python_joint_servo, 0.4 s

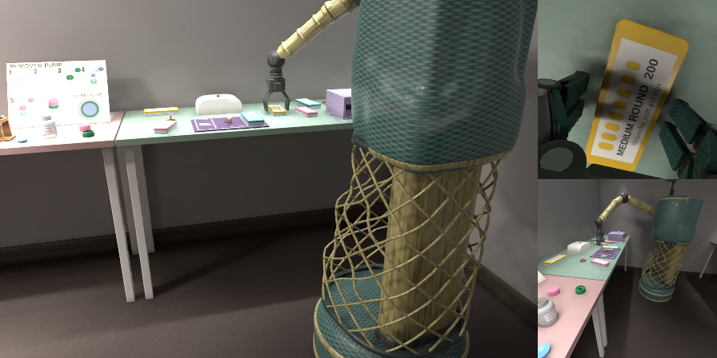R joints 111 1 36 74 -45 -51 61, 858 53 823, 0 -1 -100, -26 -97 1, 92. Torso joints 629. Base. Camera -977 944 1233, 85 -39 -36, -42 -91 -1
arm.servo_j([1.938, 0.014, 0.625, 1.293, -0.790, -0.897, 1.067])
arm.gripper.move(0.092)
torso.move(0.629)
base.move(0.000, 0.000, 0.000)

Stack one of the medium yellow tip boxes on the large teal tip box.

arm.servo_j([1.928, 0.018, 0.630, 1.292, -0.805, -0.893, 1.075])
